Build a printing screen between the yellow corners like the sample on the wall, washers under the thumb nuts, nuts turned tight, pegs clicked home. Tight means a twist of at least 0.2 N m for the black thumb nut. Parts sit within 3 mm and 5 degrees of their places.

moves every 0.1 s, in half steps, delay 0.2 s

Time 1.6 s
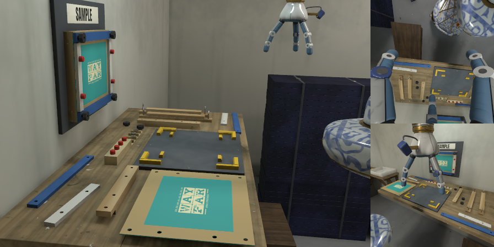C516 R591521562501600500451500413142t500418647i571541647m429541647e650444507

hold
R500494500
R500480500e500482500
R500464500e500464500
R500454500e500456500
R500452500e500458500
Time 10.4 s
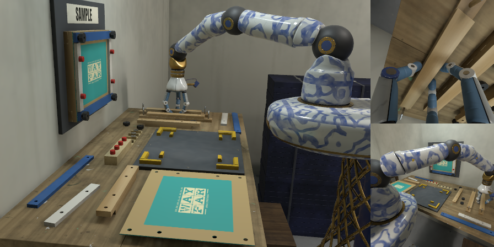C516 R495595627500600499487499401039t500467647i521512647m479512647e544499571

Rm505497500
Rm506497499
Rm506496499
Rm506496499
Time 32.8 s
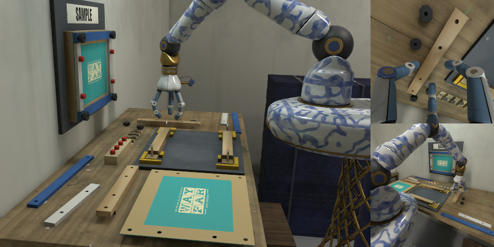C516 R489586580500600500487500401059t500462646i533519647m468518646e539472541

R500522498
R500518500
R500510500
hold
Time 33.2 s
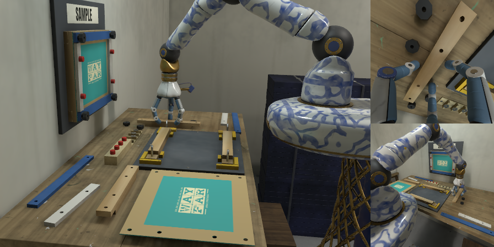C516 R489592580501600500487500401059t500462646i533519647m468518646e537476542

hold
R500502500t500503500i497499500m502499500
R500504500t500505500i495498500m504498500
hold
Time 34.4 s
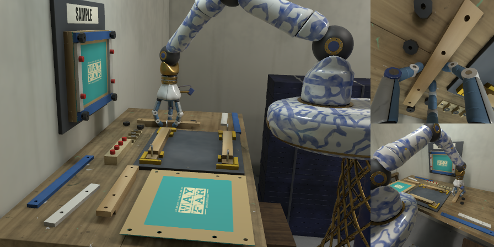C516 R489594580500600500487500401042t500470647i525515647m476515647e536477543

Rt500506498i493496498m503497498
Rt500509497i489494496m507495496
Rt500510497i490493496m510494496
R502496500i493494497m508494497
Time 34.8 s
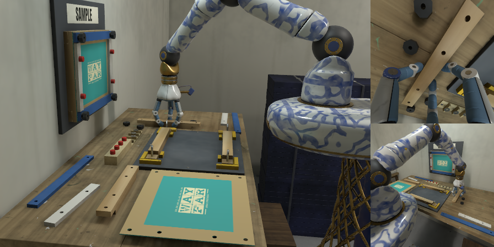C516 R489594580500600500487500401038t500471646i522514646m478513646e536477543

R502478500t500510497i496494498m505494498
R505458495i498494499m503493499
R518442479i498493498m502493498
R530434462502498500500
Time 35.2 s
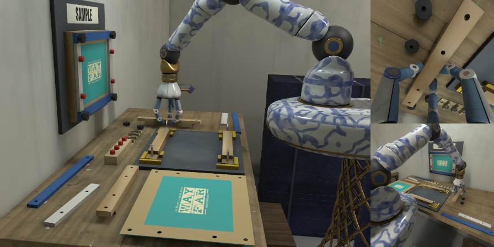C516 R489591580500600500487500401032t500471646i518513645m483513645e537476542

R545442445
R556458430503498497500t500510497i499493498m501492498e538434444
R563472424e538442440
R564486422503498497500
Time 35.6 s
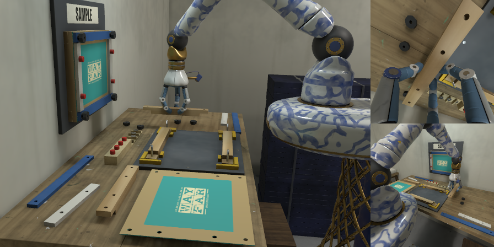C516 R496579571500600501487501401032t500471647i518512645m483512645e544462536

R563500426i494495498m506496498
R556512432502498500500
R540520450
R524522470502500498500m504494497
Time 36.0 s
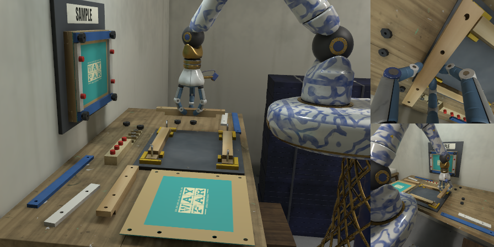C516 R508576556500600504489504401032t500470647i518512645m482512645e552451524

R509516488
hold
hold
hold
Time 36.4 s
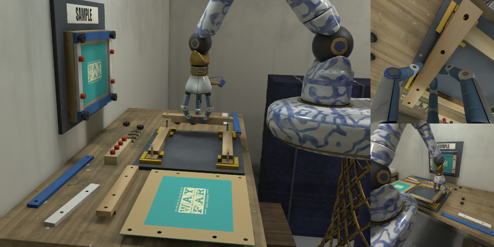C516 R514580548501600505489505401030t500471647i516512645m484512644e553450521

Ri497494497m502494498
hold
Ri496495497m503495498
hold
hold
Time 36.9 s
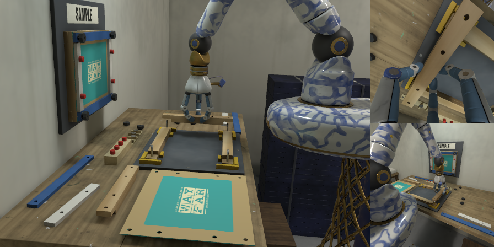C516 R514580549501600505489505401030t500471647i516512644m484512644e553450521

R500506500
R498512500502500498500
R498514500
R500512498
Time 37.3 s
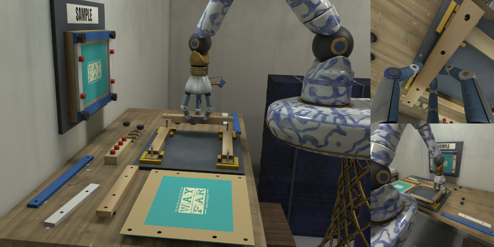C516 R514581549501600505489505401030t500471647i516513644m484512644e552451521

R502506500
R502502500
Ri498494499m504495498
R500500500
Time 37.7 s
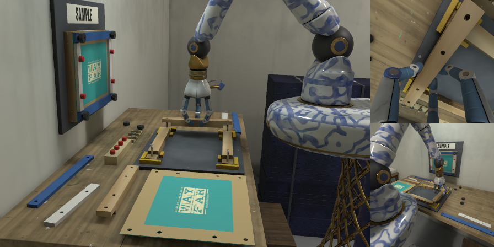C516 R514583549502600506489506401030t500471647i516513644m484512644e550452521

hold
Ri496495498
hold
hold
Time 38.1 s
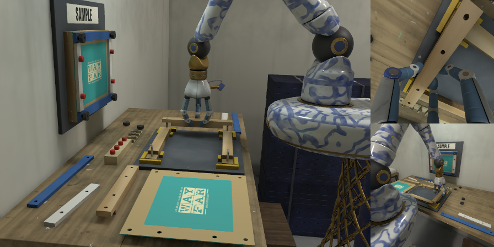C516 R514584549502600506489506401030t500471647i516513645m485513644e550452521

R500506500t500514495i491492495m508491496
R500512500500502502500t500516494i489490493m510490494
R500514500501502504500t500518493i487489492m512489493
R500512500501500504500i491490494
R498510502t500519493i493490496m508489495
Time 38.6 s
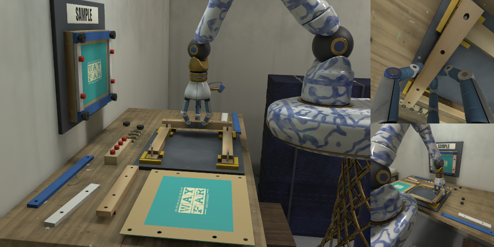C516 R514585549502600506488506401027t500471647i513512643m486512644e550453521

R498508502t500518493i495489496m506489495
R500506500i493490495m508490495
R502504500
R504504501
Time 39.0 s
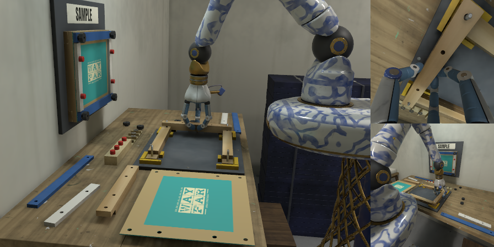C516 R514588549500600506488506401024t500472647i510512643m489512643e548454522

R502504502
R500506500
R500508500500500498500
R500508500
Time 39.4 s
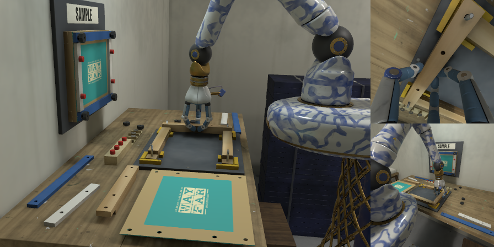C516 R514589549500600506488506401024t500472647i510512643m490512643e548455523

R498508500
R498506500
hold
hold
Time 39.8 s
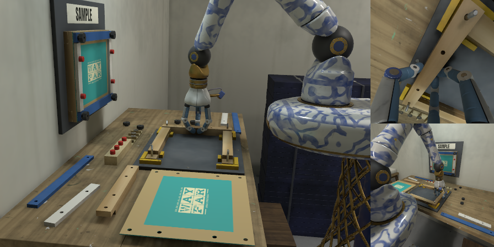C516 R514591549501600506488506401024t500472647i510512643m490512643e547456523

hold
R500502500t500515494i494493496m505493496
R500504500t500506497i504499500m495499500
Rt500496499i516506503m484506503
Rt500491500i521505504m480507504
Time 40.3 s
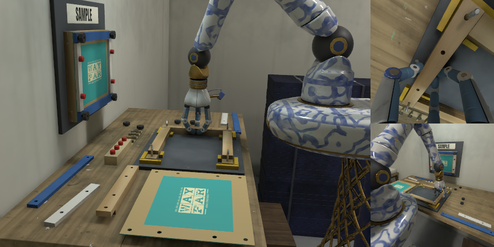C516 R514591549501600506488506401024t500472646i510513643m490513643e546457523

Rt500491501i520507504m480507504
Rt500494501i511502502m488502502
Rt500499500i504500500m495499500
Rm500498500
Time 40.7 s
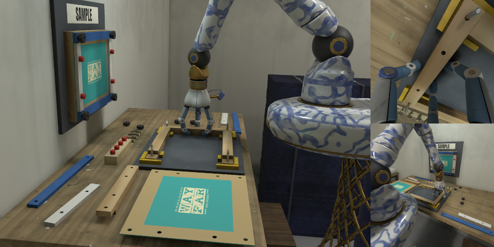C516 R514591549501600506488506401056t500464647i530519647m470520647e546457523

R500496500t500499500i501500500m500500499
R500480500i501501500
R499464496500498498500m499501500
R493460479500490498500
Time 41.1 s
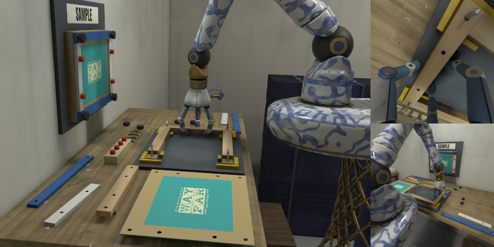C516 R514591549501600506488506401058t500463646i532518647m468518647e546457523

R484462456500482500500
R472468431500472500500e516484455
R463474412498462500500e509492451
R459480403498458500500e506498455
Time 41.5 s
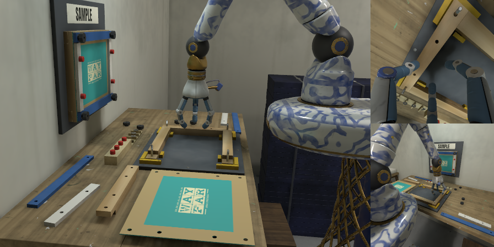C516 R512583544501600506496506400060t500462647i533519647m467519647e551452519

R461486400498458498500
R461490400498458498500
R458492399498458500500
R458494399498458500500
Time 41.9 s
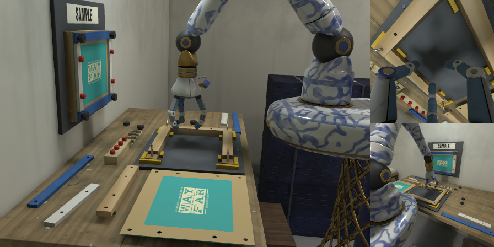C516 R502578521500600505529504405060t500462647i533519647m467519647e552451509

R459496401498458500500
R459498401498458498500
R461498400498458498500e482528465
R461500400496458501500e481532463
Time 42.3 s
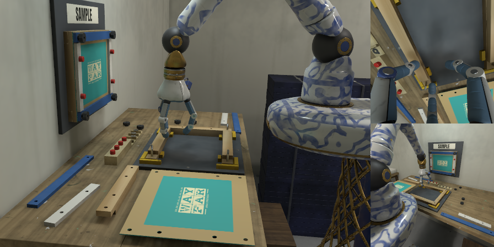C516 R494577502499600504555504417060t500462647i533519647m467519647e550455502

R459502401496458501500
R459504401498456498500
R459506401498458498500
R459510401498458500500
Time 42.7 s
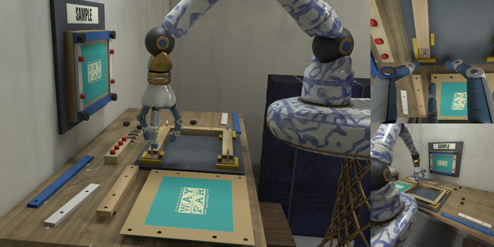C516 R484578477500600502581501442060t500462647i533519647m467519647e546462494

R459512403498458500500
R460518405498460500500
R463522412498462500500
R473526436498472500500
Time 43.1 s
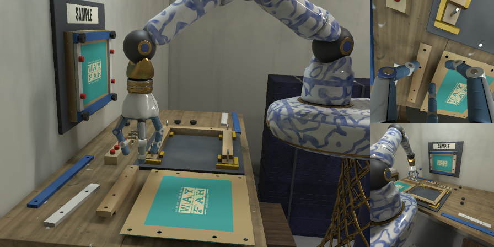C516 R474580455501600501596500471060t500462647i533519647m467519647e539475486

R483526461498484500500
R492518483
hold
R500500500
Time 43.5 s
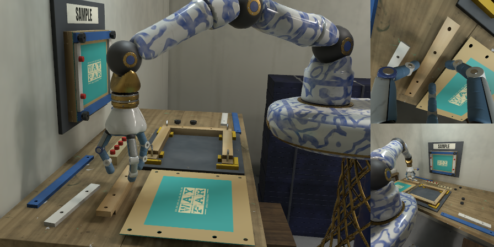C516 R469586443502600501599499488060t500462647i533519647m467519647e535492480

hold
R500500500500498500500
hold
hold
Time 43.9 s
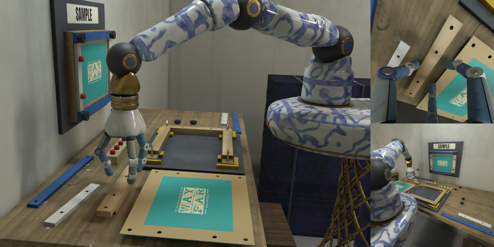C516 R469586443501600500599499489060t500462647i533519647m467519647e535493480

R498512500
R498524498
R498526498
R500524500
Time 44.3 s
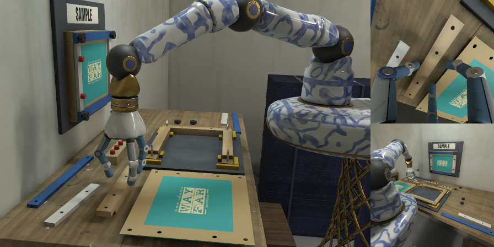C516 R469588443501600501599499489060t500462647i533519647m467519647e534494480

R500522502
R500518502
R500510500
hold
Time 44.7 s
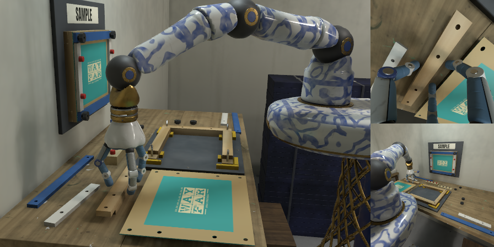C516 R469593443501600501599499489060t500462647i533519647m467519647e534498479

hold
hold
R500502500t500505500i495497500m505497500
R500504500
Rt500505500
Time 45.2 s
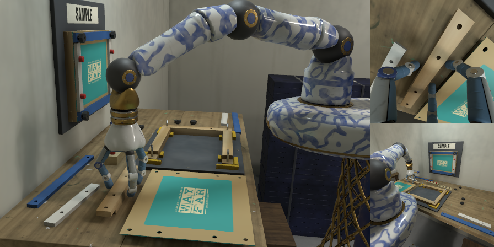C516 R469594443501600501599499489060t500462647i533519647m467519647e534499479

Rt500505500i495497500m505497500
Rt500505500i495497500m505497500
Rt500505500i495497500m505497500
Rt500502500i495497500m505497500
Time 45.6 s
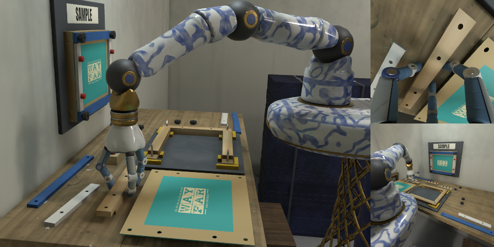C516 R469595443501600501599499489046t500469647i527515647m473516647e534500479

Rt500500499i495497500m501499500
Ri495497500
Ri495496499
Rt500504499i497497498m505497498
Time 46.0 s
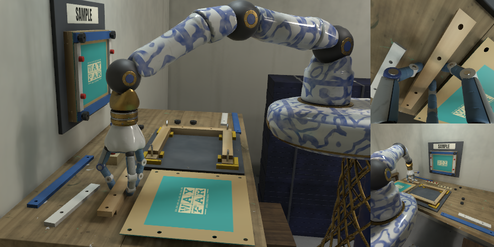C516 R469594442501600501599499489040t500470647i522513647m477514647e534500479

Rt500508498i494496496m509495496
Rt500511497i491494495m512493495
Rt500511497i492493496m508493497
R500496500i494493497m504494498
